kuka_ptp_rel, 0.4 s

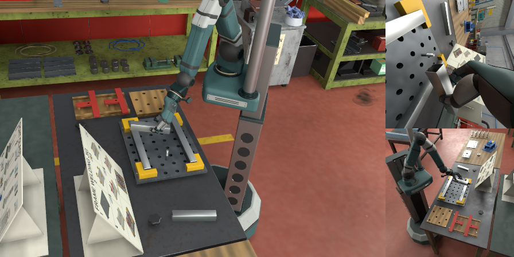R joints -64 24 137 -30 -58, 291 422 155, 63 13 -76, -28 96 -7, 24, tips 15 25 125, 24 65 125, 7 64 125. Torso joints 696. Base. Camera -72 1700 1196, 12 -78 -61, -97 -23 10

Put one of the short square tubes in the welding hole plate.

PTP_REL {A1 0.20, A2 0.04, A3 -0.10, A4 0.07, A5 -0.10}
GRIP(9.3)
SET_base({forward 13.8, left 0.9, turn_left 7.56})
